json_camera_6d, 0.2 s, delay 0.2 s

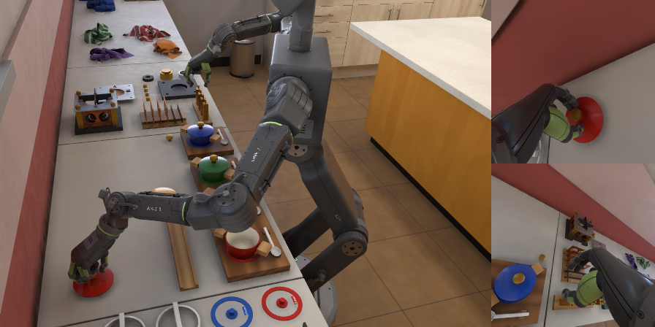R -184 -314 1708, -3 83 56, -99 -8 6, 42, tips 15 18 124, 23 75 125, 6 76 125, -10 40 66, -22 39 60. L -401 285 1140, -3 82 57, 83 -29 47, 34, tips 15 -22 124, 24 -71 125, 6 -72 125, -10 -40 66, -22 -39 60. Base. Camera 936, 4 -83 -56
{"right": {"position": [-0.184, -0.314, 1.708], "rotation": [-0.099, 0.553, -0.827, -0.995, -0.081, 0.065], "gripper": 0.042, "thumb": [0.015, 0.018, 0.124], "index": [0.023, 0.075, 0.125], "middle": [0.006, 0.076, 0.125], "ring": [-0.010, 0.040, 0.066], "little": [-0.022, 0.039, 0.060]}, "left": {"position": [-0.401, 0.285, 1.140], "rotation": [-0.552, -0.487, 0.677, 0.834, -0.293, 0.468], "gripper": 0.034, "thumb": [0.015, -0.022, 0.124], "index": [0.024, -0.071, 0.125], "middle": [0.006, -0.072, 0.125], "ring": [-0.010, -0.040, 0.066], "little": [-0.022, -0.039, 0.060]}, "base": [0.000, 0.000, 0.000]}

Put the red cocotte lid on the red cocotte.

{"right": {"position": [-0.185, -0.314, 1.708], "rotation": [-0.099, 0.552, -0.828, -0.995, -0.081, 0.065], "gripper": 0.042, "thumb": [0.015, 0.018, 0.124], "index": [0.024, 0.076, 0.125], "middle": [0.006, 0.076, 0.125], "ring": [-0.010, 0.040, 0.066], "little": [-0.021, 0.039, 0.060]}, "left": {"position": [-0.401, 0.285, 1.139], "rotation": [-0.986, -0.124, 0.110, 0.160, -0.550, 0.820], "gripper": 0.034, "thumb": [0.015, -0.021, 0.124], "index": [0.024, -0.071, 0.125], "middle": [0.006, -0.072, 0.125], "ring": [-0.010, -0.040, 0.066], "little": [-0.021, -0.039, 0.060]}, "base": [0.000, 0.000, 0.000]}
